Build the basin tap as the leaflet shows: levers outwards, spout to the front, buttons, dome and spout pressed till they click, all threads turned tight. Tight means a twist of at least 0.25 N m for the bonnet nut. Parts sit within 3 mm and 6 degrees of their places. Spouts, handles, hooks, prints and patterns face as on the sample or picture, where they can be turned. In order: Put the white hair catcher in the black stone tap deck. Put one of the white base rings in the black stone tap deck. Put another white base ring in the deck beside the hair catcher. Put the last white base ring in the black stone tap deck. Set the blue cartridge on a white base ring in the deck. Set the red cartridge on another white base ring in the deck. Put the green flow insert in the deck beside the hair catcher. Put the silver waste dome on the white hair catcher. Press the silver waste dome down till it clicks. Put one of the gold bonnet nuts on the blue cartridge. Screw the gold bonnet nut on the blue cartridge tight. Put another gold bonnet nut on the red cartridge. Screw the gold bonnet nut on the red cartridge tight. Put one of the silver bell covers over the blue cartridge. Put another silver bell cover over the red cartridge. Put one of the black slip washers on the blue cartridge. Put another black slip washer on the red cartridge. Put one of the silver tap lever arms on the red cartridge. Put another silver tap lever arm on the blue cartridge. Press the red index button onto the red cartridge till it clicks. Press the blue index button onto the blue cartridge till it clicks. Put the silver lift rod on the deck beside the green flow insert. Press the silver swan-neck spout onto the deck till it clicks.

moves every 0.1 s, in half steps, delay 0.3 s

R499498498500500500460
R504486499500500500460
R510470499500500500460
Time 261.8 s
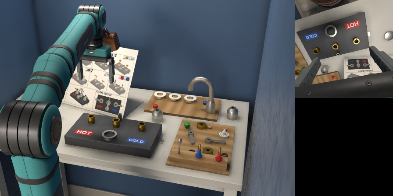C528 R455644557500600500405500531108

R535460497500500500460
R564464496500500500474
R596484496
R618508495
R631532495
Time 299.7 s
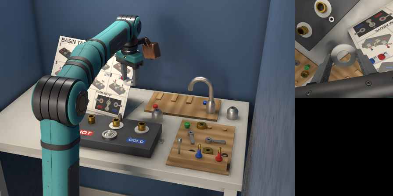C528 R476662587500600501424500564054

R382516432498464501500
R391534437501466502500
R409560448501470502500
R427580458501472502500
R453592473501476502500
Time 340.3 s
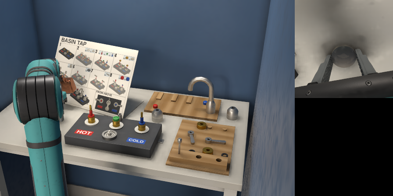C528 R403706592500600500404500528051

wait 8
R508478491
R516458483
R533440457
R553434431
R571438407
R585444392
R593452390
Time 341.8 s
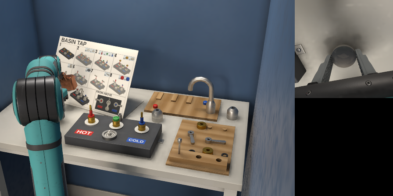C528 R408698585500600500404500528051

R600460392
R606464398
R614464404
R620464413
R626466419
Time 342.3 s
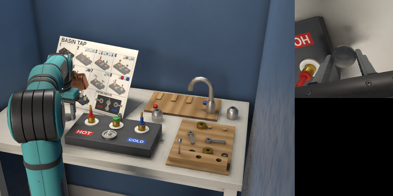C528 R424690567499600500404499528051

R629470429
R631474436
R624482447
R610490455
R586504466
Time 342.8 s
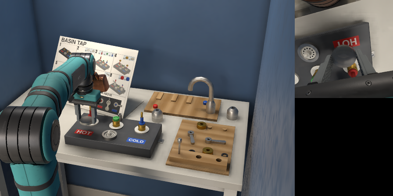C528 R448685551499600500404499528051

R559514474
R535516484
hold
hold
hold
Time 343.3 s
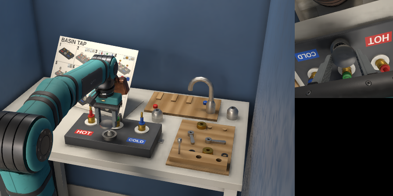C528 R465685545500600500404500528051

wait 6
R498508501
R498518501
R498524501
R499522498
R499520498
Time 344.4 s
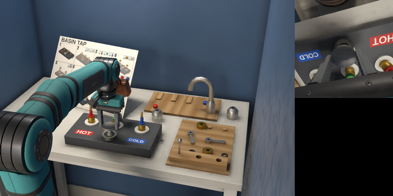C528 R465687545500600500404500528051

R499516498
R499510498
R499504498
hold
hold
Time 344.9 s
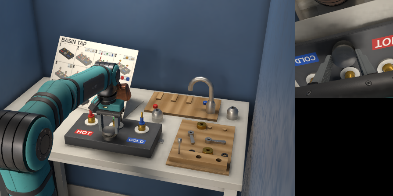C528 R465691545500600500404500528051

R499502498500500500510
R499502498500500500508
hold
hold
R499492498
R499480498
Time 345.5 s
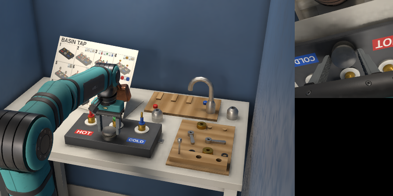C528 R465692545500600500404500528059

R499472498
R499466498
R499472498
hold
R499490498
hold
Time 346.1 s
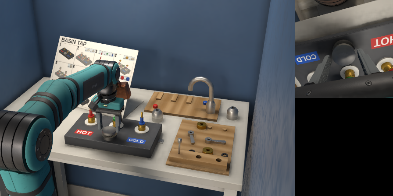C528 R465687545500600500404500528059

R499496498500500500460
R499498498500500500460
R499498498500500500460
hold
hold
R499498498500500500470
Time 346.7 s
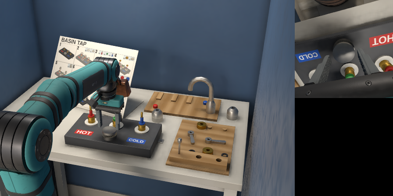C528 R465686545500600500404500528059

hold
hold
hold
R499506498
R499514498
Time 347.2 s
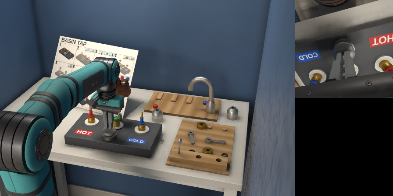C528 R465686544500600500404500528005

R499522498
R499526498
R499528498
R499534498
R499534498
hold
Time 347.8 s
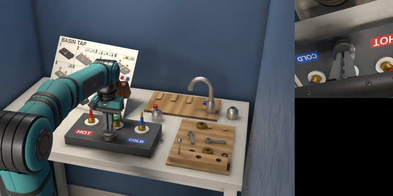C528 R465688544500600500404500528005

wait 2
R499524498
R499512498
R499502498
R501492498
R507476496
R521460494
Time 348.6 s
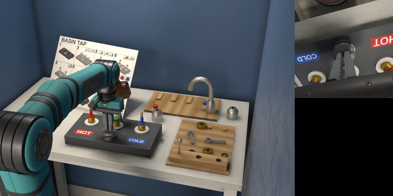C528 R465688544500600500404500528005

R554456486
R591464482500500500540
R620482476500500500540
R636494473500500500540
R644504471500500500521
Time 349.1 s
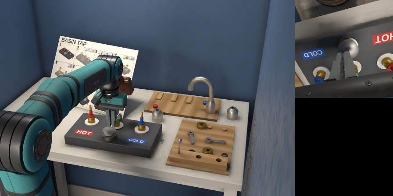C528 R472683543500600500404500528011

R648512471
R648516471
R648518471
R647518470
R647516469
